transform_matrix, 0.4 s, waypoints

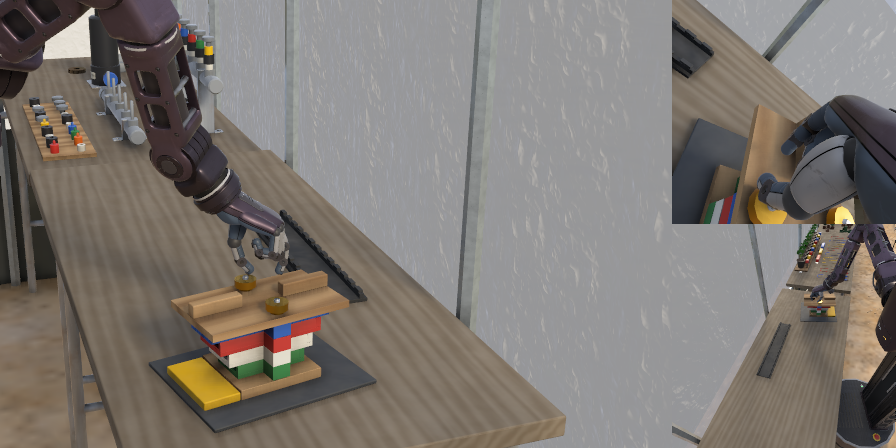R 327 -424 134, 1 -1 -100, 92 -38 1, 11, tips 18 28 101, 11 67 105, 5 36 62, -8 34 53, -18 33 49. Base. Camera -358 -1494 676, 57 75 -35, 80 -60 2
matrix: 0.383 0.924 0.011 0.327 0.924 -0.383 -0.008 -0.424 -0.003 0.013 -1.000 0.134; gripper: 0.011; thumb: 0.018 0.028 0.101; index: 0.011 0.067 0.105; middle: 0.005 0.036 0.062; ring: -0.008 0.034 0.053; little: -0.018 0.033 0.049
base: 0.000 0.000 0.000

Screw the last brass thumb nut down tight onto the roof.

matrix: 0.366 0.931 0.002 0.320 0.931 -0.366 -0.004 -0.424 -0.003 0.004 -1.000 0.130; gripper: 0.043; thumb: 0.009 -0.001 0.103; index: 0.012 0.066 0.106; ring: -0.008 0.034 0.055
base: 0.000 0.000 -0.001
